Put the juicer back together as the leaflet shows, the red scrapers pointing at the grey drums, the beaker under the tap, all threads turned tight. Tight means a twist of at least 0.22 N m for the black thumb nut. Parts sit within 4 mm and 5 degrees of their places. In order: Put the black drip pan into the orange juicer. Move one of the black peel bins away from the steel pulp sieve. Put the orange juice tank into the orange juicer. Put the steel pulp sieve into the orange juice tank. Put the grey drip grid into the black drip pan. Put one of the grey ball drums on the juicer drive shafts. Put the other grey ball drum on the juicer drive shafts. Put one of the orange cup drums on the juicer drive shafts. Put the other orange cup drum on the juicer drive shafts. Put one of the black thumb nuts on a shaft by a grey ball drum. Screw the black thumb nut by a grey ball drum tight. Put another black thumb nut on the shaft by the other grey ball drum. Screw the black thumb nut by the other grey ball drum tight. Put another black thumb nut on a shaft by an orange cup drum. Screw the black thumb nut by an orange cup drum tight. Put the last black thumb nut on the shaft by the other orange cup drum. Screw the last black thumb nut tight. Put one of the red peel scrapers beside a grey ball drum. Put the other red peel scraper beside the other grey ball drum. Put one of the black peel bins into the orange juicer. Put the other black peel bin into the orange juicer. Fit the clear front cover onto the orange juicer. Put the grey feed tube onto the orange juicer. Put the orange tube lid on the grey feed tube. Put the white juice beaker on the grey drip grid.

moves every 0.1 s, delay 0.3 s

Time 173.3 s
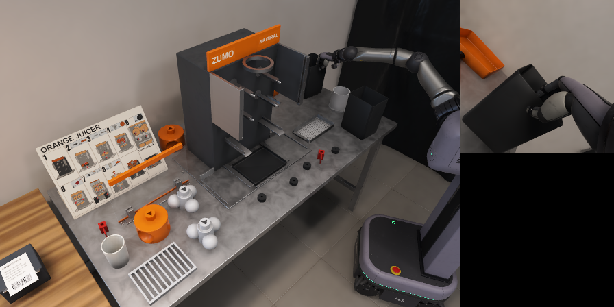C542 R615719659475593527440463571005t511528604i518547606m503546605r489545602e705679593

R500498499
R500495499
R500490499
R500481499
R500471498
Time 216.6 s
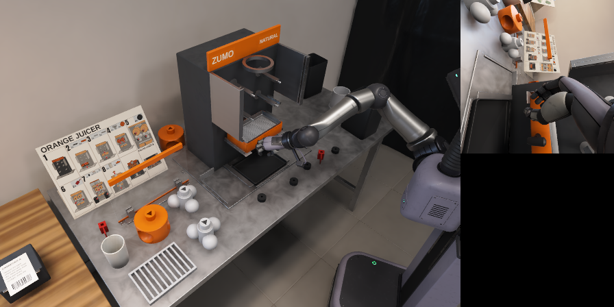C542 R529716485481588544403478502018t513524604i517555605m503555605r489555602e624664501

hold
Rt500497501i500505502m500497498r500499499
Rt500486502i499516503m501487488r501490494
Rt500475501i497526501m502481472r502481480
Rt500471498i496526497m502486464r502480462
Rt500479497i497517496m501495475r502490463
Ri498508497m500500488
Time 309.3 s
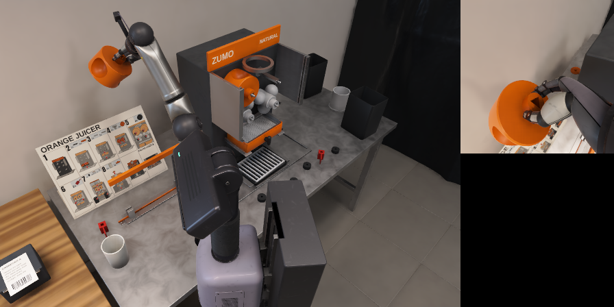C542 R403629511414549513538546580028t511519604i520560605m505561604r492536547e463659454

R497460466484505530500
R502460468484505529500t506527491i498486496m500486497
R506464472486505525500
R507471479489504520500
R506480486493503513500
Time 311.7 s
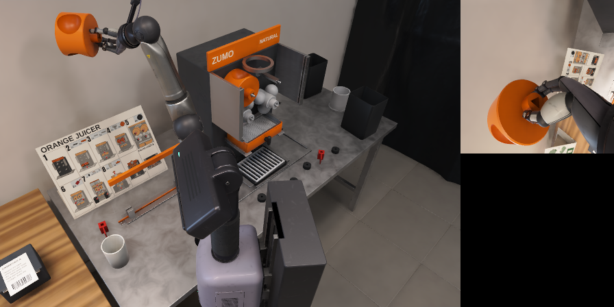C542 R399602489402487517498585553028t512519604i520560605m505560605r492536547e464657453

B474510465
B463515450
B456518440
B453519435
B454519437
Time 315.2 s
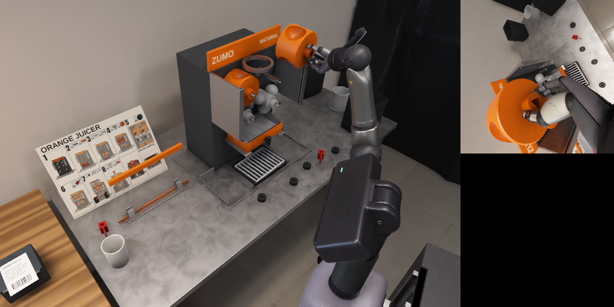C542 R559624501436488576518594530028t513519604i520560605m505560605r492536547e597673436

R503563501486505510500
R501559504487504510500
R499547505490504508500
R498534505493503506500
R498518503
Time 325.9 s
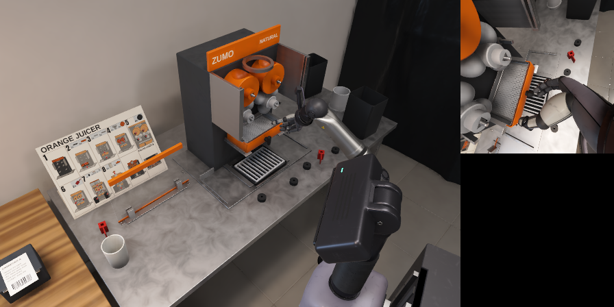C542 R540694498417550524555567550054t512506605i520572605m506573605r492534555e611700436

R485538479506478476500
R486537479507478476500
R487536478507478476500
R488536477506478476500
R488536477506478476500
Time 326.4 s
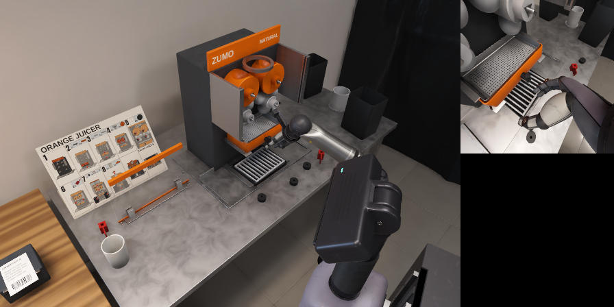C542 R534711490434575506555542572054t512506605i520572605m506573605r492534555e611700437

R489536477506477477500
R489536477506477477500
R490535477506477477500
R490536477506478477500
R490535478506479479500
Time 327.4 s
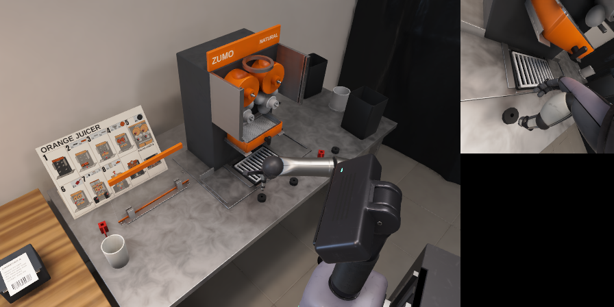C542 R527742472494600499514502599054t512506605i520572605m506573605r492534555e603698440

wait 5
R499500500
hold
hold
hold
R500505498
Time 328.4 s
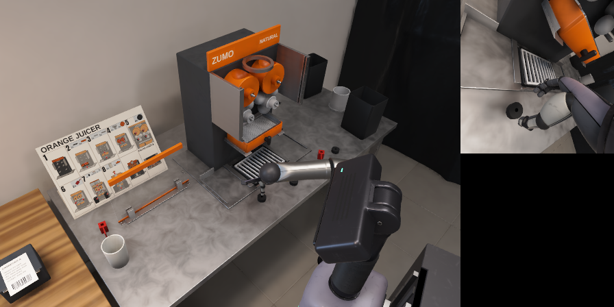C542 R527745470500600500507500600054t512506605i520572605m506573605r492534555e601697441

R501512497
R501524497
R501532497
R501532497
R500527498
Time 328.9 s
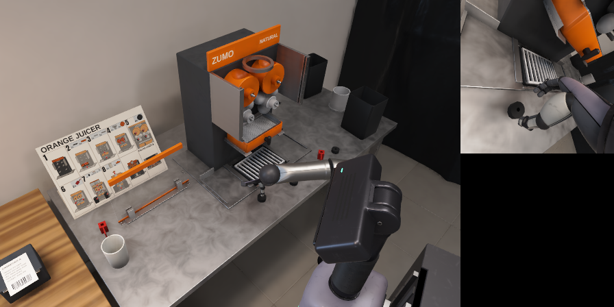C542 R527747470500600500507500600054t512506605i520572605m506573605r492534555e601698441

R500519499
R500512499500501500500
R499506499
hold
hold
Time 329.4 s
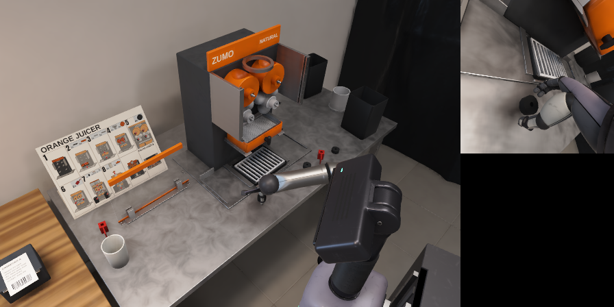C542 R527759470500600500507500600054t512506605i520572605m506573605r492534555e600699442

Rt500504500i500495500m500496500
Ri500494500m500495500
Rt500504500m500495500
Rt500504500i500495500m500495500
Rt500504500i500495500m500495500
Rt500504500i500495500m500495500
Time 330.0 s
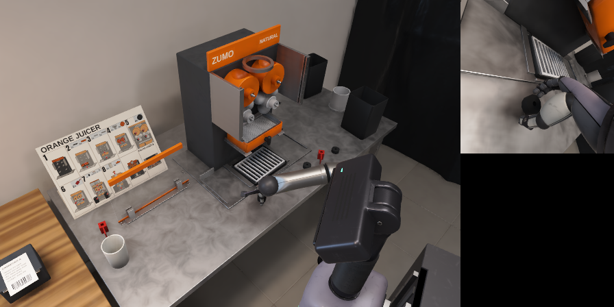C542 R527760470500600500508500600048t513509605i520569605m506570605r492534555e599699442

Rt500504500i500496500m500495500
Rt500504500i500496500m500495500
Rt500505500i500496500m500495500
Rt500505500i500496500m500495500
Rt500502500i501500500m499500500
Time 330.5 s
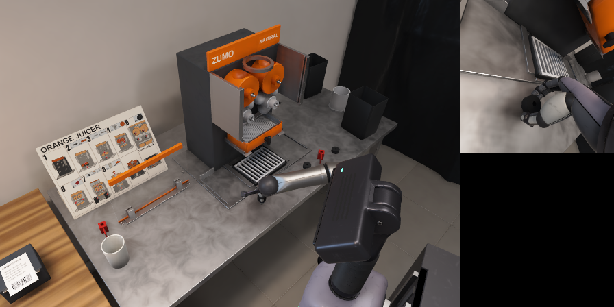C542 R527760470500600500508500600035t513514605i520561605m506562605r492534555e599699442

Rt501510498i500497499m500497499r500500499
Rt501518495i499493498m500493497r500500498
Rt502522493i498490497m500490496
R500499499t501520494r500500498
R500495499t501520494i499488497m499488496r500500498
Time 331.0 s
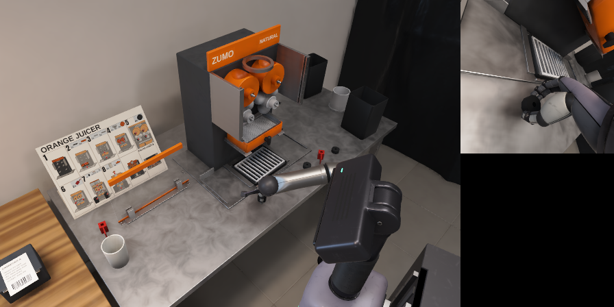C542 R527760470500600500508500600029t513518605i520559605m505559605r492534554e599699442

R500489499r500500498
R500480499r500500498
R500474499
R500475499t501521494i498490498r500500498
R500480499
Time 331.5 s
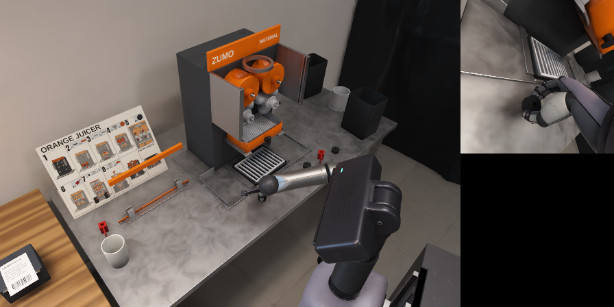C542 R527758470500600500508500600027t513519604i520558605m505558605r492534551e600699442

R500488500r500501498
hold
hold
Rt500521494r500501499
hold
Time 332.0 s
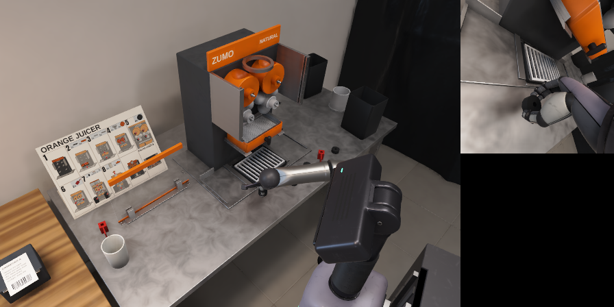C542 R527750470500600500508500600027t513518604i520558605m504558605r492534549e601698441

R499499499
R499497501502499500500
R498494504506498502500
R496488509512496505500
R494481514519494508500
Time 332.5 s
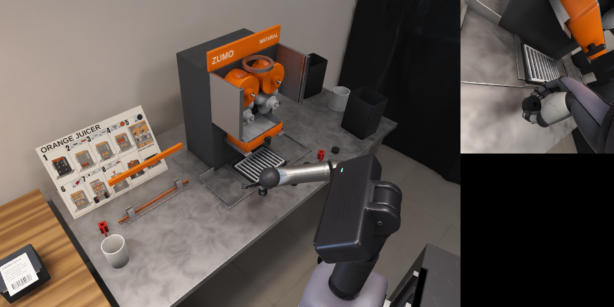C542 R527750470500600500508500600027t512519604i520558605m504558605r492536547e601698441

R493474518524492510500
R493470520528492511500
R494468520529491512500
R494467519530491512500
R495466518530490512500
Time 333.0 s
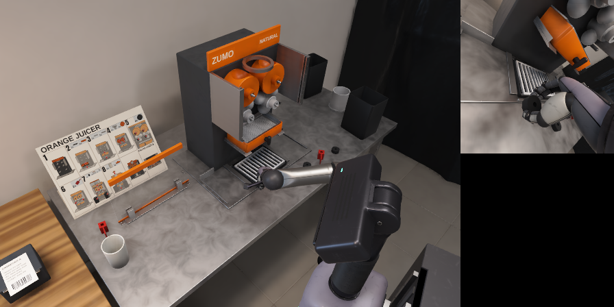C542 R525743476491597521502479598027t512519604i520558605m504558605r492536547e604699440

R496465516530490512500
R498465515530490512500
R499464513530490511500
R500464511531490511500
R501463510531490510500
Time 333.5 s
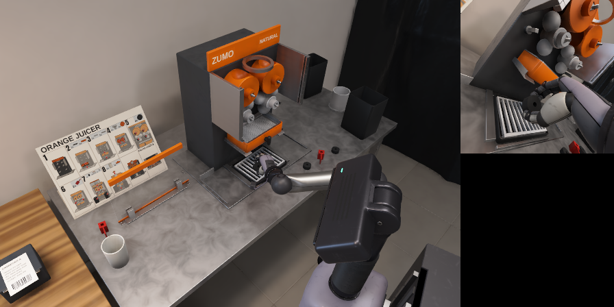C542 R522729485471578556497441580027t512519604i520558605m504558605r492536547e611704436

R502462508531489510500
R503461508530489509500
R503460507529489508500
R503459508529489506500
R503459509528488505500
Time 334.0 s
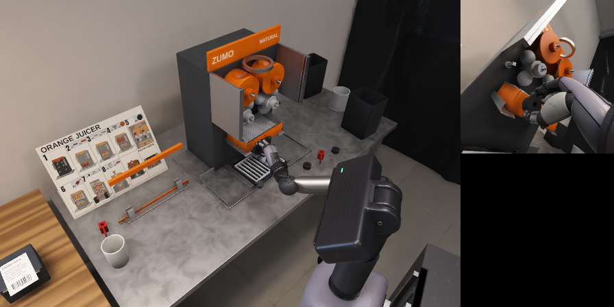C542 R522713490452543577498412548027t512519604i520558605m504558605r492536547e617708432

R503459510527488504500
R502464510523489503500
R501471508517492502500
R500480505511495501500
R500489502506497500500
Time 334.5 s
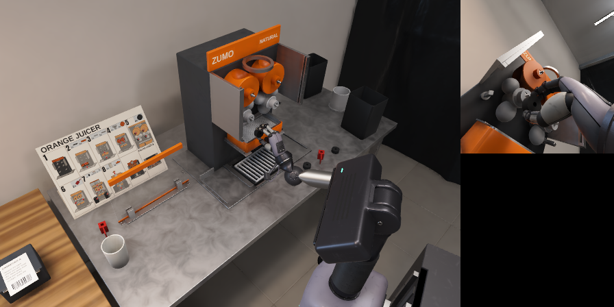C542 R523696494437508578501401511027t512519604i520558605m504558605r492536547e620710430

hold
hold
R499499499
hold
hold
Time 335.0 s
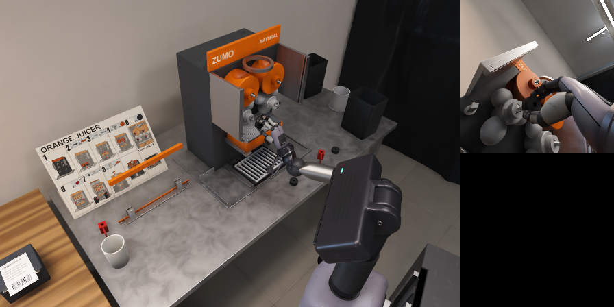C542 R523689496432498574502400498027t512519604i520558605m504558605r492536547e619709431

hold
R497499501500501500500
R495498502499502499500
R493498503
R494498503498502499500
R496498502499502499500
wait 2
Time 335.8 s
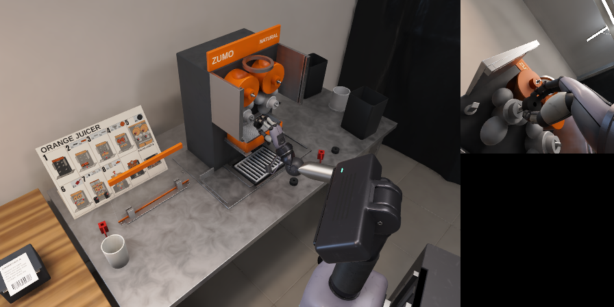C542 R522689497433498575501400499027t512519604i520558605m504558605r492536547e618708431

R499499499
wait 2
R498499500
R497499502
R496499503
R495500504
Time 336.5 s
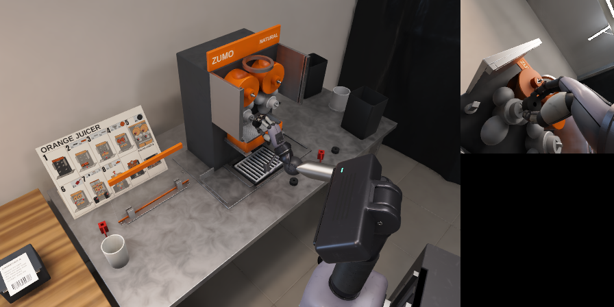C542 R521689498435500576500400500027t512519604i520558605m504558605r492536547e617708432

R495500505t500520495i499489497m501489496r499501499
R494499505
R494499505
R495499504
Rt502522494i498490497
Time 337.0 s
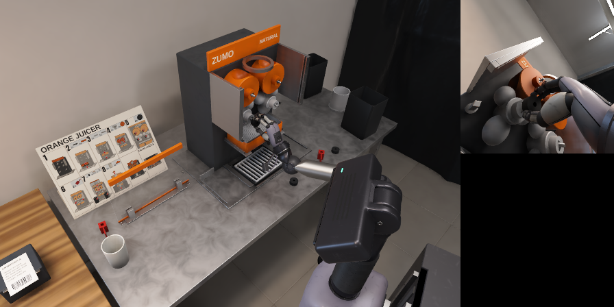C542 R520689499435500576500400500027t512518604i520558605m505558605r492536547e615707433

hold
hold
R500499501
R500499502497500502500t505527491i498488496m499487495
R501499502485500517500t505528491i498487496
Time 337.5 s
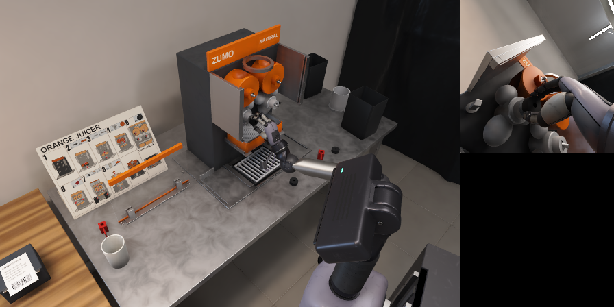C542 R518689501435500576500400500027t510518604i520557605m506558605r491537546e614706435

R501499502471500533500t505529491
R500500502459500546500
R500501501454500552500
R500502501452501554500
R499502501452501554500
R499503500451501554500
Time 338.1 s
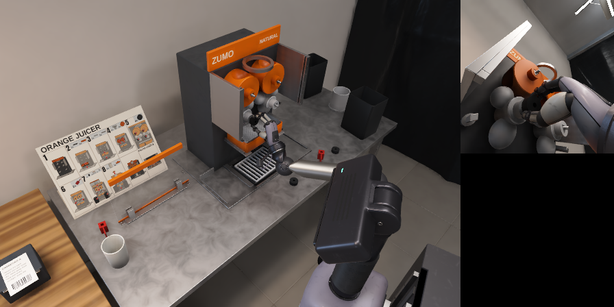C542 R519689501434500575528407524026t513517605i519556605m505557605r491537546e611704437

R498503500451501554500
R498503500451501554500
R497503499451501554500
R497502499451500554500
R497502499451500554500t501529490
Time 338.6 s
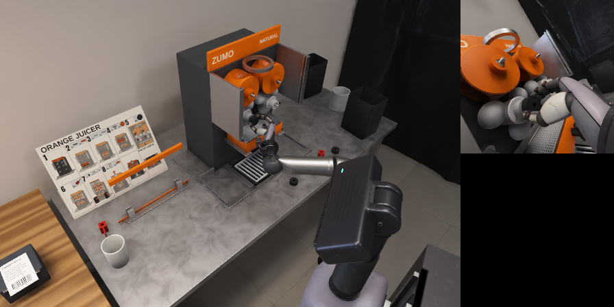C542 R519689502434499575574482565026t513518605i519557605m505557605r491537546e603697440

R497501499451500555500
R496501498451500555500
R496501498451500555500
R496500498451500555500
R496500498451500554500
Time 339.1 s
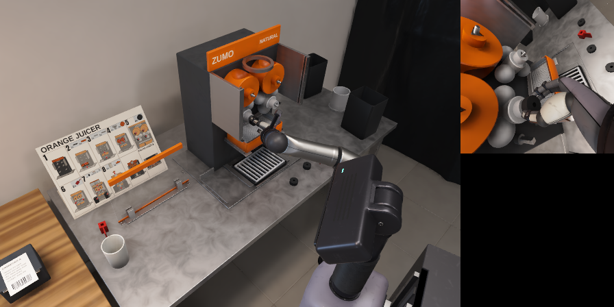C542 R519689502434500575551574545026t514518605i519557605m505557605r491537546e602694440

R496499498452500554500
R496498498452500555500
R496498498452500555500
R496498498452500555500
R497497498452499555500t500522494i499490497m500491497e515516492
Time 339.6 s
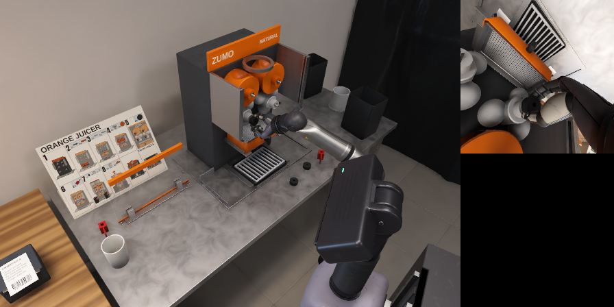C542 R519690501435500576479596482026t514518605i519557605m505557605r491537546e608697438

R497497499452499555500t500508499i500497499m500497499
R498497500454500552500t500499500i500501500m500501500
R499497501467501537500t500499500i500503500m500503500
R499498501481501521500t500499499i499504500m500504500
Rt500498499i499505500m500505500
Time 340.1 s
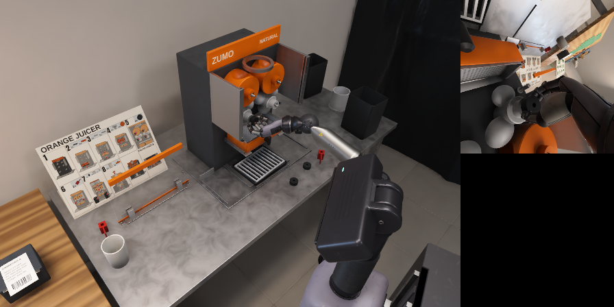C542 R518690501434500575428527436027t514516605i520556605m506557605r491537546e614704435

Rt500495499i500508500m500507500r500499504
Rt499496500
Rt499499500m500504500r500499504
R500499498508500491500r501499504
R500500497522500475500t500502500r501499504
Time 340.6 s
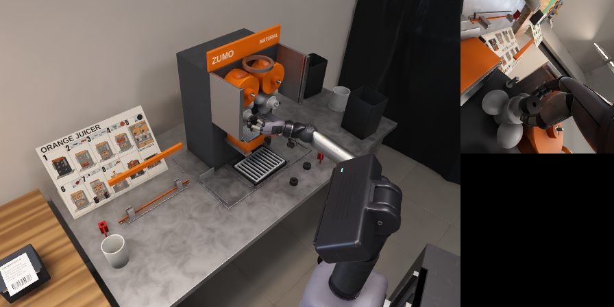C542 R518689501434500576426483435038t513512604i519563605m506563605r491536547e615708433

R500500497535500461500r500499504
R500500499542500452500
R500500500545501448500
R501500501546501447500
R501500501547501447500
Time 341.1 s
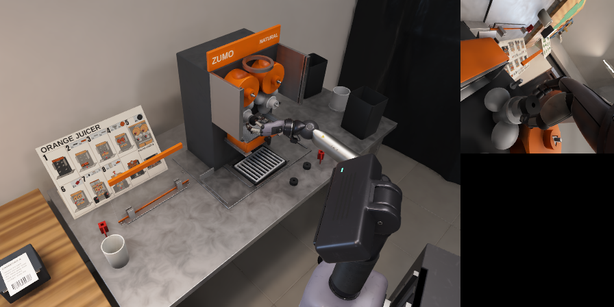C542 R518689501434500575425510434043t513511604i520567605m506567605r492534554e615705434

R501499502547501447500
R501499501547501447500
R501498501547501447500
R501498500547501447500
R501498500547500448500
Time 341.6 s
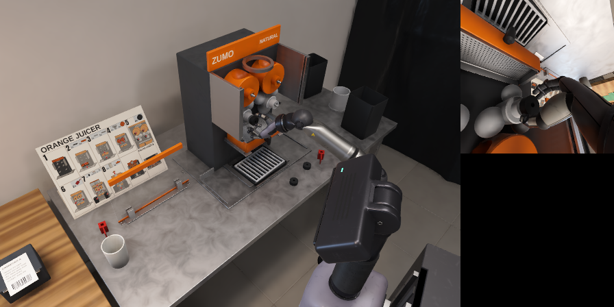C542 R518690501434500575465588469043t513511604i520567605m506567605r491534555e609699437

R500499500546500448500
R499499499546500447500
R499499499546501447500
R499498499547500447500
R500498499547500448500
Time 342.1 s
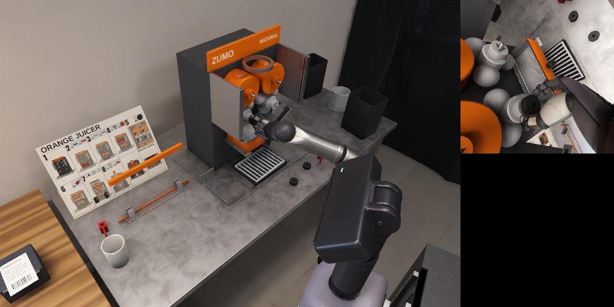C542 R519690502434500575536588532043t513511604i520567605m506567605r491534555e603694440

R500498498547500448500
R500498498547500448500
R500498498547500448500
R500498498547500448500
R500499498546500447500
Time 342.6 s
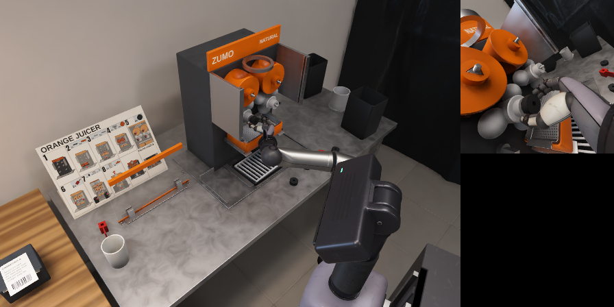C542 R519690502434500575575508565043t513511604i520567605m506567605r491534555e602696441

R499499498546500447500
R499499498547500447500
R499499498547499447500
R499500498547499447500
R499501499546500447500
